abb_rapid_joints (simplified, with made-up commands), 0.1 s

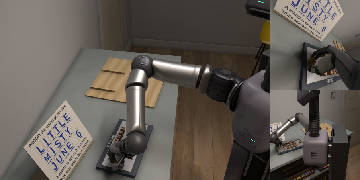R joints 102 62 59 113 -115 -100 145, 429 -299 35, 0 0 -100, -4 -100 0, 29, tips 12 18 104, 20 60 105, 5 60 105, -8 36 47. Torso joints 786. Base. Camera 857 315 935, -51 -61 -61, -77 64 0
MoveAbsJ [101.7,61.8,59.5,113.3,-114.5,-99.6,145.0], v10, fine, tool0;
g_MoveTo 29.0;
Set_thumb [11.9,18.4,104.4];
Set_index [20.2,60.0,105.4];
Set_middle [4.9,59.8,104.9];
Set_ring [-8.2,35.7,46.9];
Set_torso [786.4];
Set_base [0.0,0.0,0.0];

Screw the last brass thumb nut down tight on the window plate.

MoveAbsJ [106.2,70.0,54.1,123.2,-129.0,-89.6,124.5], v400, fine, tool0;
g_MoveTo 31.8;
Set_thumb [11.9,17.7,104.5];
Set_index [20.2,61.5,105.4];
Set_middle [4.9,61.3,104.9];
Set_ring [-8.2,34.5,51.5];
Set_base [-0.1,-0.1,0.0];
